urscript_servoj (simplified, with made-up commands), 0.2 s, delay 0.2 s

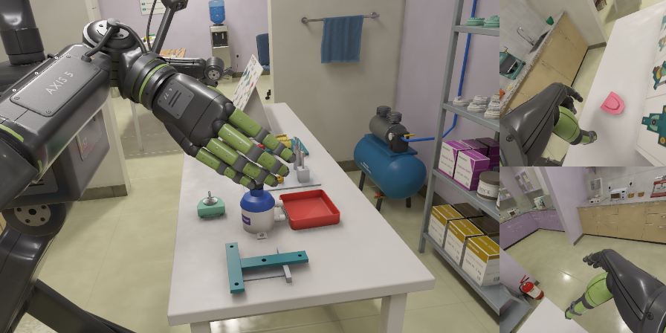R joints 92 79 -61 142 54 -106 141, 418 -343 329, 73 18 -66, 24 -97 0, 96, tips 15 -12 123, 21 106 124, 4 106 125, -13 107 122, -28 104 102. L joints 62 83 -67 90 64 -114 139, 322 601 91, 1 -1 -100, 73 -68 1, 46, tips 15 -5 125, 15 -89 126, 6 -43 74, -10 -40 66, -21 -39 59. Torso joints 436. Base. Camera 355 -784 497, 9 91 -41, 99 -13 -6
right: servoj([1.5991, 1.3864, -1.0581, 2.4817, 0.9457, -1.8465, 2.4536])
right: rq_move(0)
right: set_thumb([0.015, -0.012, 0.123])
right: set_index([0.021, 0.106, 0.124])
right: set_middle([0.004, 0.106, 0.125])
right: set_ring([-0.013, 0.107, 0.122])
right: set_little([-0.028, 0.104, 0.102])
left: servoj([1.0804, 1.4499, -1.1699, 1.5664, 1.1166, -1.9850, 2.4277])
left: rq_move(133)
left: set_thumb([0.015, -0.005, 0.125])
left: set_index([0.015, -0.089, 0.126])
left: set_middle([0.006, -0.043, 0.074])
left: set_ring([-0.010, -0.040, 0.066])
left: set_little([-0.021, -0.039, 0.059])
set_torso([0.436])
set_base([0.000, 0.000, 0.0000])

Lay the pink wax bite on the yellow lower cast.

right: servoj([1.6008, 1.3851, -1.0568, 2.4805, 0.9474, -1.8484, 2.4523])
left: servoj([1.2263, 1.3087, -1.2850, 1.1840, 1.1442, -2.0190, 2.4869])
left: set_index([0.015, -0.089, 0.125])
left: set_ring([-0.011, -0.040, 0.066])
left: set_little([-0.021, -0.039, 0.060])
set_base([0.000, 0.000, 0.0001])
